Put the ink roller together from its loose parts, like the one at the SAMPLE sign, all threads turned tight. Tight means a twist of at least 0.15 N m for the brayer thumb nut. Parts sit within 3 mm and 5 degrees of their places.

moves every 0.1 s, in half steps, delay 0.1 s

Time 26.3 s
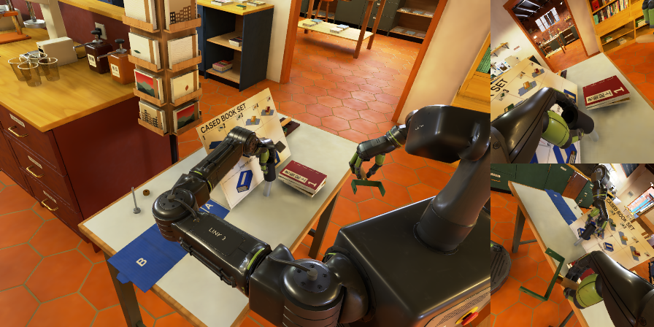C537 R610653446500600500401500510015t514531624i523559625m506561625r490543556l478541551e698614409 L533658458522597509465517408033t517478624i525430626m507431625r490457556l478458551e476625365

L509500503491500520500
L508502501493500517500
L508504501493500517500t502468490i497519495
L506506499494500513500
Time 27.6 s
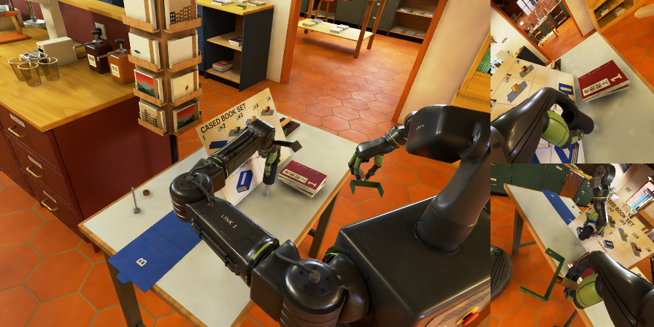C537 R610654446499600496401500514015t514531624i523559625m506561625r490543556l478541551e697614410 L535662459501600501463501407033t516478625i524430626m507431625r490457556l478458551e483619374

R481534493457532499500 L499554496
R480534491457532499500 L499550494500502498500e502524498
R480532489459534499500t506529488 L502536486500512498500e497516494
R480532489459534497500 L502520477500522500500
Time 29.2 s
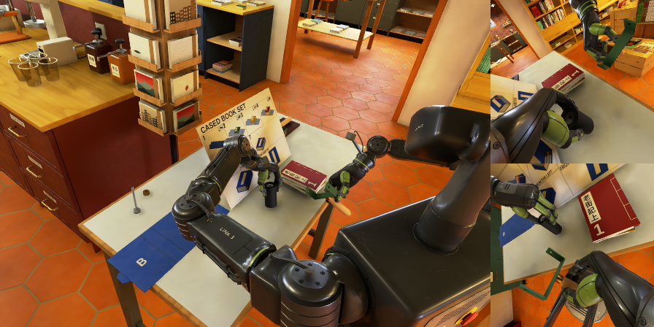C537 R585669431459534416456574551015t515531624i523559625m506561624r490543556l478541551e683621423 L536677448519596479424501435033t516478625i524430626m507431625r490457556l478458551e485633373

R467500473458530480500 L496496501
R467500473458528478500 L498496498498500498500
R467506473460528478500e472500517
R468512475460528476500
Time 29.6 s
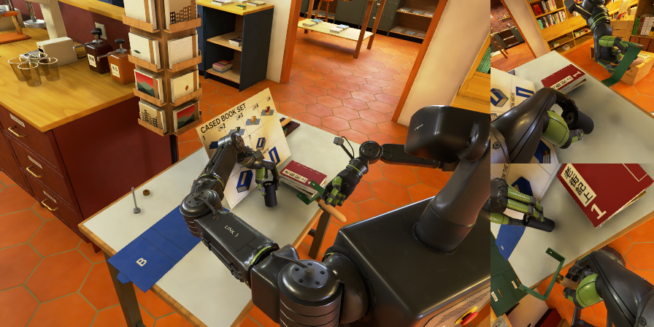C537 R577669426444514419478592532015t515531624i523559625m506561624r490543556l478541551e679622426 L535677449525593472424501435033t516478625i524430626m507431625r490457556l478458551e489633376

R468516475460526476500
R468520475460526476500
R469522483466522479500
R468522491473518482500
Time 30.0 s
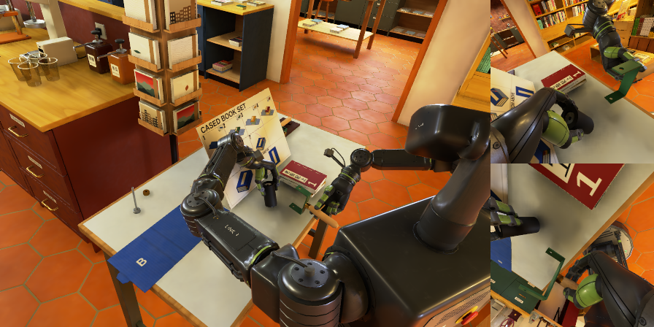C537 R570672422429502429498600504015t515531624i523559625m506561624r490543556l478541551e673623429 L535677449525593472424501435033t516478625i524430626m507431625r490457556l478458551e489633376

R469520507484510488500
R471518521
R478514524
R484508517
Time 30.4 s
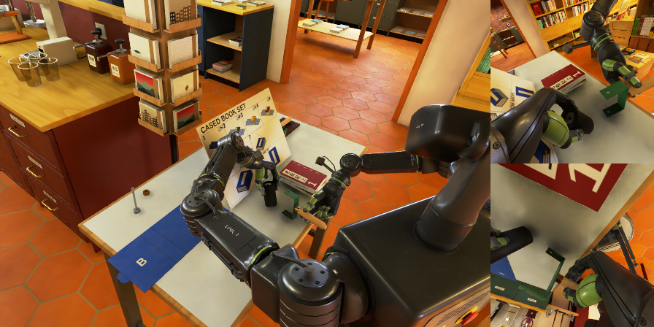C537 R563677424424499435507599490015t515531624i523559625m506561624r490543556l478541551e666627432 L535677449525593472424501435033t516478625i524430626m507431625r490457556l478458551e489633376

R491502508
R496500501500502500500
hold
hold
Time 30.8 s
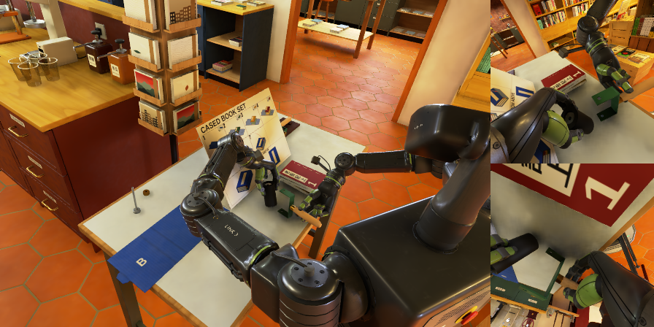C537 R561678426424499435507599490015t515531624i523559625m506561624r490543556l478541551e663628433 L535677449525593472424501435033t516478625i524430626m507431625r490457556l478458551e489633376

R501502496502502502500 L507498493
R499508494504504501500e502498500 L514498486
R499506494504502501500e502498500 L517498481
R499500496e500500500 L519496479502500500500
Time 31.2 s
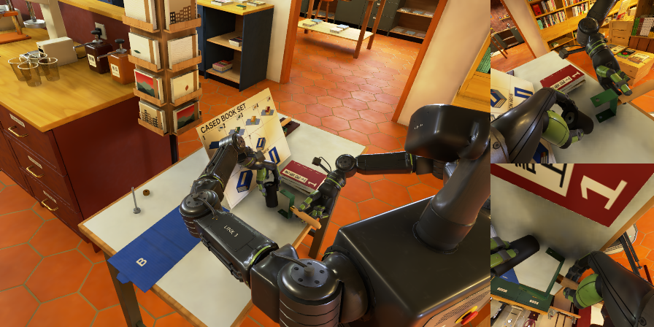C537 R561680426423499437506599491015t515531624i523559625m506561624r490543556l478541551e664628433 L537677448525593472424501435033t516478625i524430626m507431625r490457556l478458551e488633375

R500498498500500500500e500500500 L519498479
R500498498 L517498479e489496492
L513498480503500504500
L513494482507500507500
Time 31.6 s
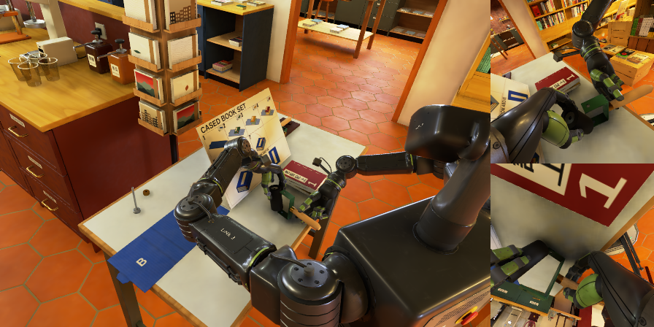C537 R561680426422499437506600492015t515531624i523559625m506561624r490543556l478541551e664628433 L541677444525593473424501435033t516478625i524430626m507431625r490457556l478458551e485634373

L513494482514500510500
L513494482516500512500
L513494482516500514500
L514494484514500512500
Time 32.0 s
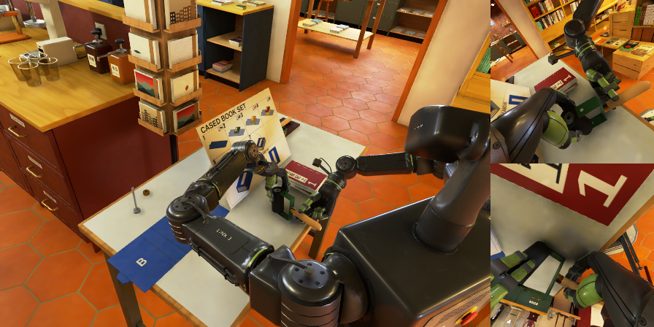C537 R561680425423499436506599492015t514531624i523559625m506561624r490543556l478541551e664628432 L543677442517597482424501434032t512479625i524431626m506431625r490457556l478458551e481632369

L510494486511500508500
L510494486507500505500t507467489i497518494
L510494486
L508496487502500502500
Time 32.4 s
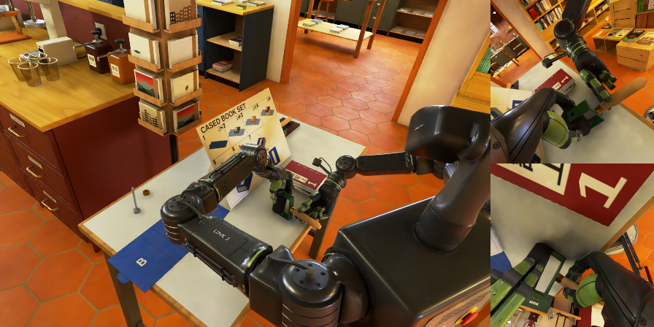C537 R561680426423499437506599492015t515531624i523560625m506561624r490543556l478541551e664628433 L545677439510599490424501435033t513479625i524431626m506432625r490457556l478458551e479630368

L508496489505502503500
L509498490505502503500
L507498491
hold
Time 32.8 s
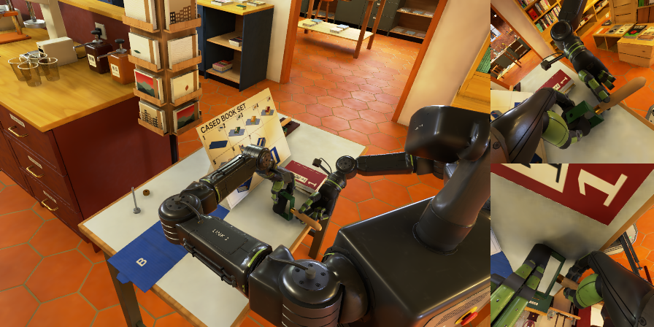C537 R561680425423499436506599492015t514531624i523559625m506561624r490543556l478541551e664628432 L546676438507600494424501435033t513479625i523431626m506432624r490457556l478458551e478629367

L505498493
hold
hold
L498500498500500500500t509467489
L493500505
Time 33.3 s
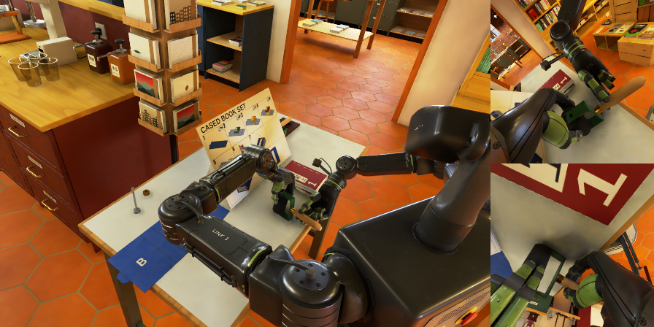C537 R561680425423499436506599492015t514531624i523559625m506561624r490543556l478541551e664628432 L546676438507600494424501435033t513479625i523431626m506432624r490457556l478458551e478629367

L488502512498500498500
Rt502529488i498484493m500488495 L484502517495500495500
L479502522491500493500t502467489m500512495
L478500524486500490500
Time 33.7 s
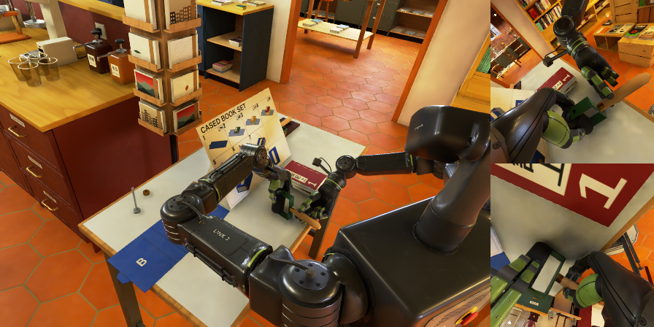C537 R561680426422499437506600492015t515531624i523559625m506561625r490543556l478541551e664628433 L543677441509599492424501435032t520479625i523430626m506433624r490457556l478458551e479630368

L480500524481500485500
L481500519477500482500
L483498517474500480500t500467489m499512496
Rt504529488m499486493 L484498517474500478500
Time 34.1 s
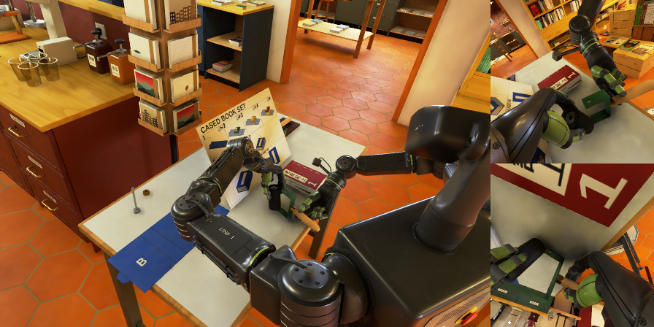C537 R561680426422499437506600492015t514531624i523559625m507562625r490543556l478541551e664628433 L539677446520595477424500435032t519479625i523430626m507433624r490457556l478458551e484632372

L486498514476500480500
L489498510481500483500
L494498503489500492500t500467489m500513495
hold
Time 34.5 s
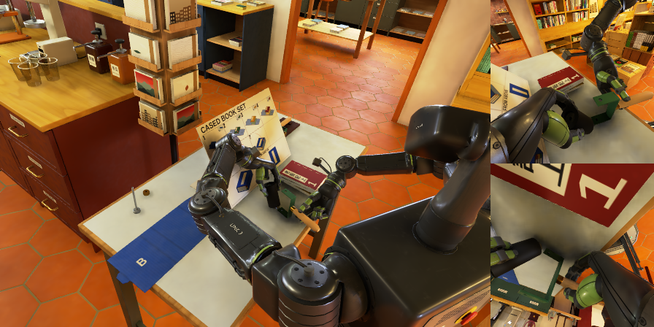C537 R561680426422499437506600492015t514531624i524559625m508562625r490543556l478541551e664628433 L537677449533586462424501435032t517479625i523430626m506432625r490457556l478458551e493634378

hold
hold
R500498498498498498500 L500496498502500502500
R500498500495498497500t506529488i497485494 L500498498504500501500
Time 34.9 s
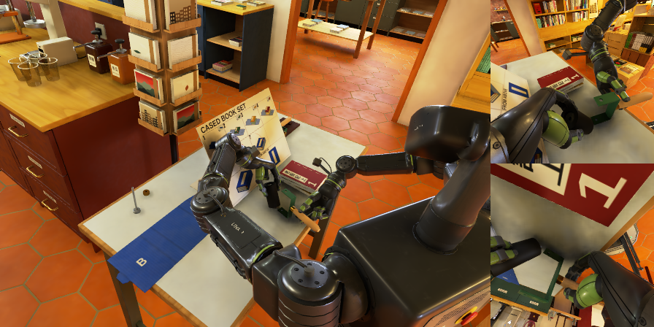C537 R561680426423499437506599492015t514531624i524559625m508562625r490543556l478541551e664628433 L537677449533586462424500435033t516479625i523430626m506432625r490457556l478458551e494634379

R498500502495496497500 L502498498505500503500
R498500502493496495500 L502498500505498503500
R498498502493496495500 L502496500505498503500e496492501
R498498502495496497500 L502498498504500501500
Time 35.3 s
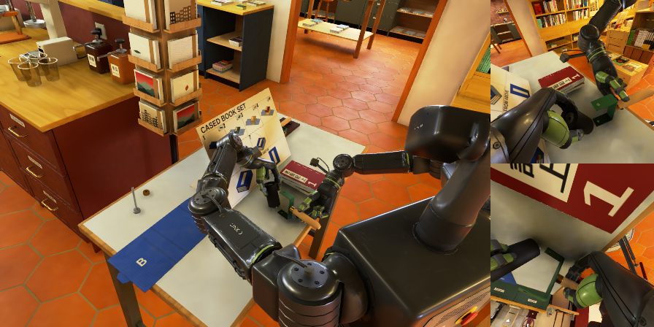C537 R561680426424499435509599488015t515531624i523559625m508561625r490543556l478541551e662628433 L537677449531588464424500435033t515479625i523430626m506432625r490457556l478458551e493634379

L502496498
hold
hold
R499500494502502500500 L504498489
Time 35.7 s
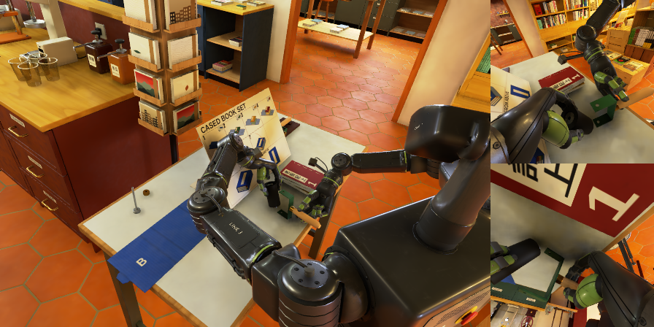C537 R561680427425498434510599486015t515531624i523559625m508561625r490543556l478541551e660628434 L538677449531589466424501435033t515479625i523430626m506432625r490457556l478458551e492633378

R499500492506506501500 L507498483
R499500492 L511498480
L515496479502500502500
L511496482505500503500
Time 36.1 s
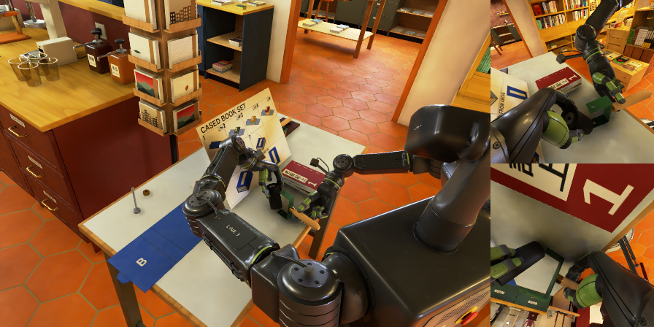C537 R561681426423500436509599489015t515531624i523559625m508561625r490543556l478541551e662628433 L540677446530589466424501435033t515479625i523430626m506432625r490457556l478458551e490634376

R500498498 L508498487507500505500t501468489
L508496487510500509500
R500496498 L512496486514500512500
L512494486519500515500
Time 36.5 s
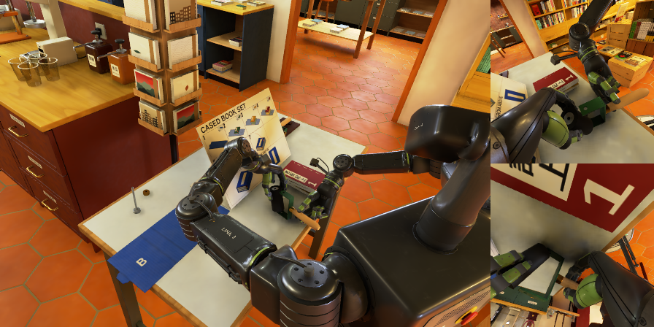C537 R561681426423500436509599489015t515531624i523559625m508561625r490543556l478541551e662628433 L542677444526592472424501435033t514479624i523431626m506432625r490457556l478458551e486634373

L510494484519500515500
L508494487516500514500e482482487
R500496498 L508496487514500512500t506467490m500515494
L510494486511500508500
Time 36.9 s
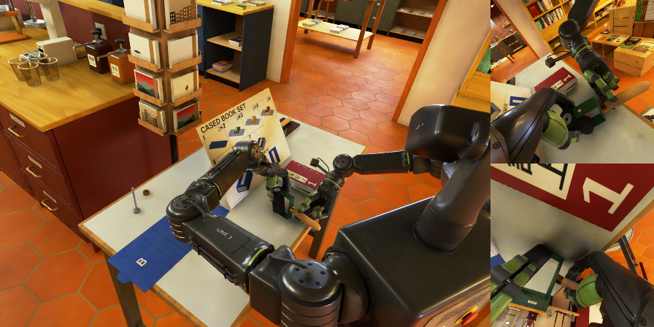C537 R561681426424500435509599489015t514531624i523559625m508562625r490543556l478541551e662628433 L543677442516597483424501435033t511479624i523431625m506431625r490457556l478458551e482631370

Rt507529488i498485494m498485493 L512494486509500507500
L508494489
L506496489502500502500
L506496489502500502500
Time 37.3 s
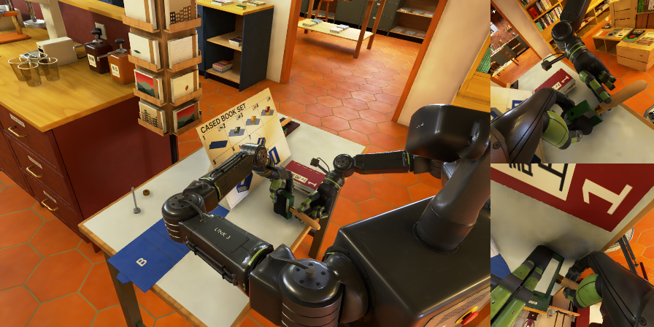C537 R561681426423500436509599489015t515531624i523559625m507561625r490543556l478541551e662628433 L545677440511599489424501435033t513479624i523431625m506432625r490457556l478458551e480629368

L508496489505500503500t507467489i498517495
L505496491505500503500
L503496493505500503500
hold
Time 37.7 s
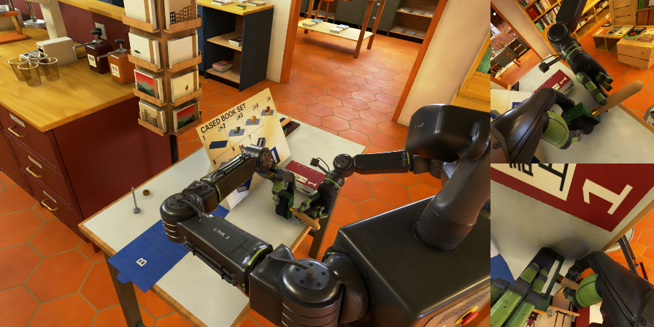C537 R561681426423500436509599489015t515531624i523559625m507561625r490543556l478541551e662628433 L546677438508599492424501435033t515479625i524431625m506432625r490457556l478458551e479629368

hold
hold
R502496500503494504500 L501492496505496505500
R506492501508488509500 L505484493508490509500
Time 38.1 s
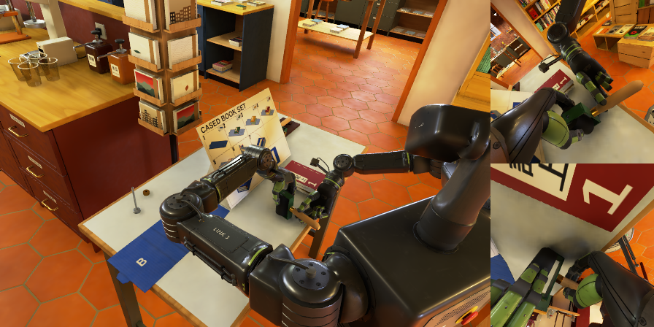C537 R561681426424500435509599489015t515531624i523559625m507561625r490543556l478541551e662628433 L546677438508599493425501434033t516479625i524431626m506432625r490457556l478458551e479629368

R508474501508486509500 L507464491510486509500
R509452503508488509500 L507444493509488507500
R504424501 L503420495e494452501
R502406498e511456502 L501404496t502467489e498446502
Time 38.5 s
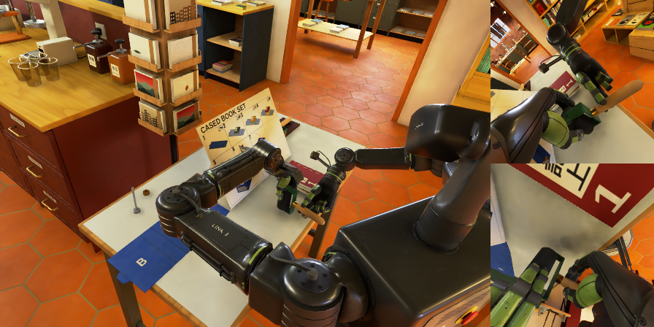C537 R563673427430499429503600495015t515531624i523559625m507561625r490543556l478541551e663627433 L548668437502600500430501428033t516479625i524431626m506432625r490457556l478458551e477623367

R500398498e507450503 L499398496e501448508
R500400498 L500400498e507452507
R500418498 L500418498
R500442498500498500500 L502440498
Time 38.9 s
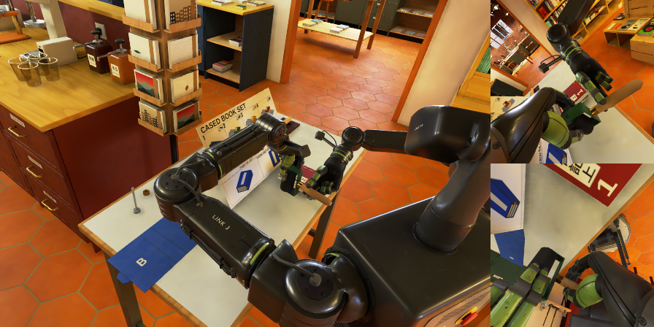C537 R563652427430499429503600495015t515531624i523559625m507561625r490543556l478541551e666617433 L548647437502600500430501428033t515479624i524431626m506432625r490457556l478458551e477612368

R497468496 L500468498
L500488498
hold
R500498498
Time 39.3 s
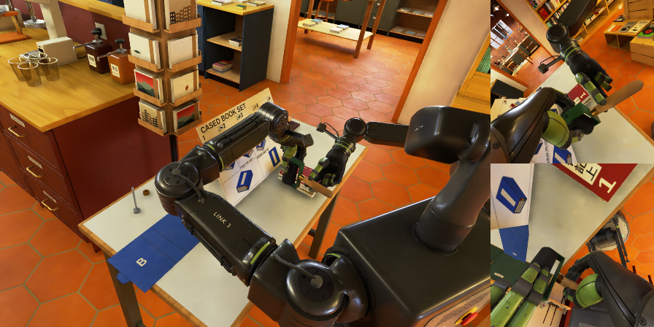C537 R563647427431499428503600495015t515531624i523559625m507561625r490543556l478541551e666614433 L548642437502600500430501428033t515479624i524431626m506432625r490457556l478458551e478608368

hold
B498504498
B493510495
B488518491
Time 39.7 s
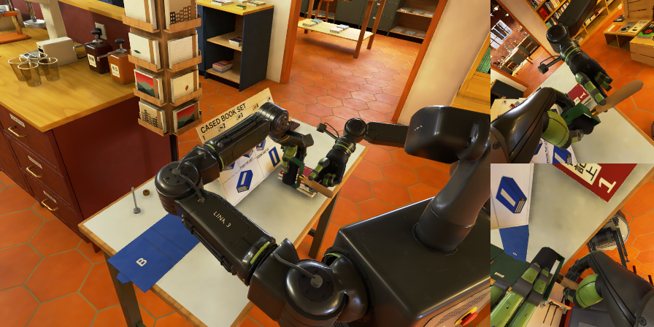C537 R563647427430498428503600495015t515531624i523559625m507561625r490543556l478541551e666614432 L548642437502600499430501429033t515479624i524431626m506432625r490457556l478458551e478608368

B483525488
B479533485
B475539482
B472544478
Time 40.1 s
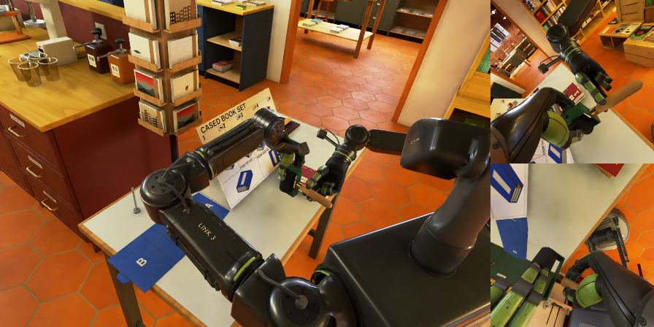C537 R559647415428498431503600495015t515531624i523559625m507561625r490543556l478541551e663614420 L544642426502600500427501431033t515479624i524431626m506432625r490457556l478458551e472608361

B469548476
B467552475
B465556473
B463559471
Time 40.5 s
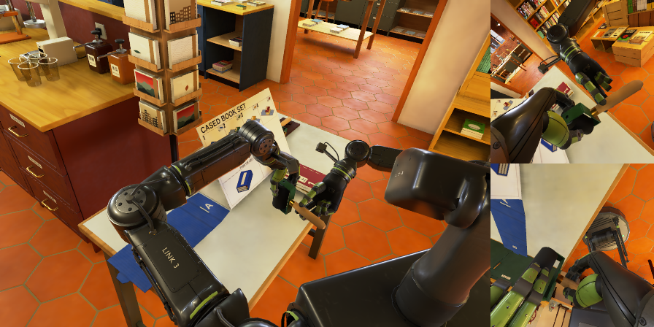C537 R551647396423498436502600495015t515531624i523559625m507561625r490543556l478541551e655614394 L537642408502600499422501437033t515479624i524431626m506432625r490457556l478458551e461608349

B462559472
B462559472
B463558472
B465556472
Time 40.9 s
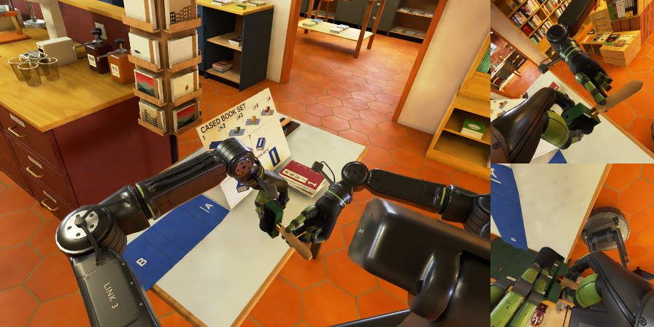C537 R539647374418499443502600495015t515531624i523559625m507561625r490543556l478541551e643614363 L527642387502600499417501444033t515479624i524431626m506432625r490457556l478458551e446608335

B466554474
B468550476
B470546478
Rt506530488i498486495m498485493 B474540480
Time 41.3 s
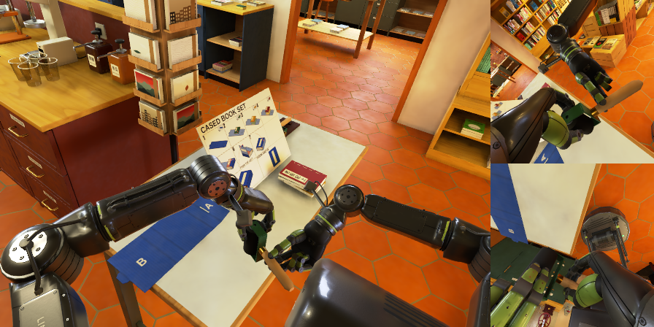C537 R529647357414498449502600494015t515531624i523559625m507561625r490543556l478541551e630614336 L518642372502600499414501450033t515479624i524431626m506432625r490457556l478458551e432608324

B478534483
B482527487
B486521490
B491514493
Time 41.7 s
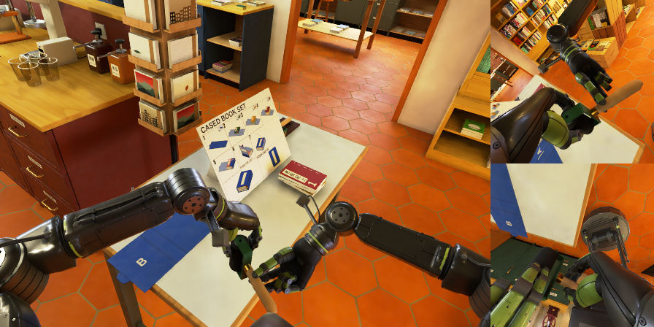C537 R520647344411499454501600494015t516531624i524560625m507561625r490543556l478541551e621614318 L509642359502600499411501454033t515479624i524431626m506432625r490457556l478458551e422609317

B497506497
B501504498
B505508496
L500496498 B509516492
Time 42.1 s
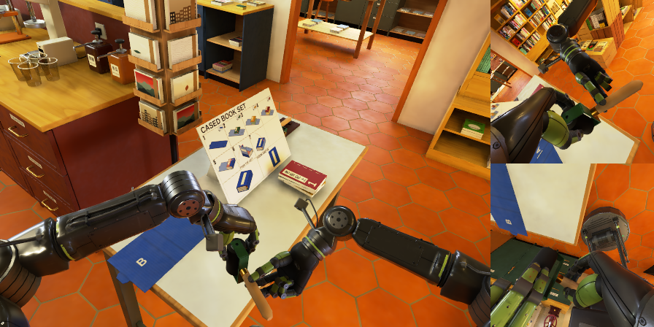C537 R519647343411498455501600494015t516531624i524559625m507561625r490543556l478541551e618614314 L508642358502600499410501456033t515479624i524431626m506432625r490457556l478458551e419609316

B512524489
B516531486
B520538483
B523543480
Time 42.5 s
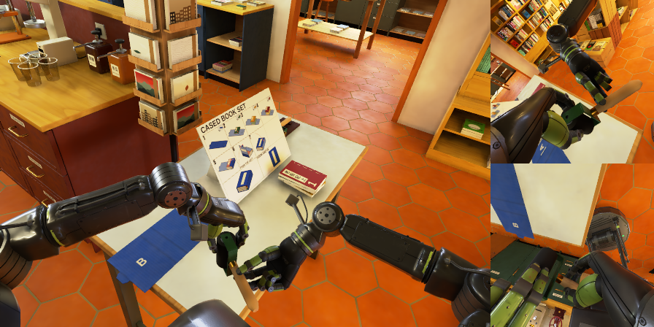C537 R510647347409499459501600494015t516531624i524559625m507561625r490543556l478541551e610614315 L500642362502600499409501459033t515479624i524431626m506432625r490457556l478458551e411609322

B526548477
B529552475
B531555474
B532558472
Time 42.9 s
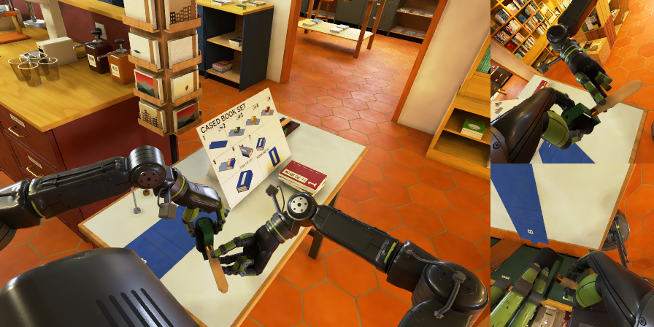C537 R496647358406498465500600494015t516531624i524559625m507561625r490543556l478541551e594614318 L487642373502600499406501465033t515479624i524431626m506432625r490457556l478458551e396608339

B534561471
B535563470
B534562471
B534561471
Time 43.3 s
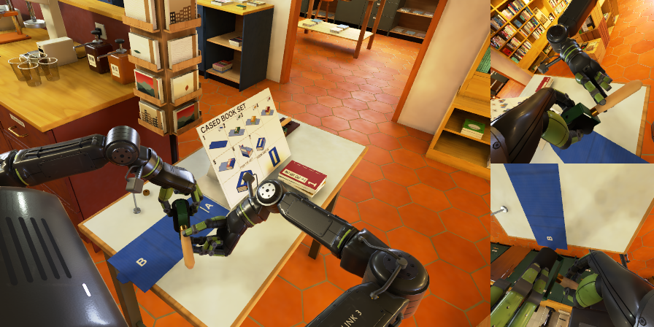C537 R479647372404499474500600494015t516531624i524559625m507561625r490543556l478541551e573614323 L471642388502600499403501474033t515479624i524431626m506432625r490457556l478458551e378608361

B533559472
B532557473
B530554474
B528550476
